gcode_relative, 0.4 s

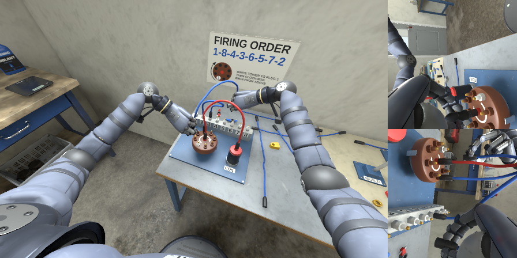R 708 -31 192, 65 33 -69, -49 87 -5, 10, tips 16 32 124, 24 56 125, 6 56 126, -10 42 56, -22 42 51. L 527 127 183, 49 -46 -74, 72 69 5, 10, tips 15 -31 124, 25 -55 125, 7 -55 126, -10 -42 56, -22 -42 51. Base. Camera 127 20 638, 65 16 -74, 24 -97 0

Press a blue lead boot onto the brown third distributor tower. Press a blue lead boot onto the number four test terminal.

T1 G91 G1 X-3.1 Y43.4 Z-23.9 A0.0 B0.0 C-0.5 S0.0
T2 G91 G1 X26.6 Y-7.5 Z-12.5 A0.0 B0.0 C0.0 S0.0
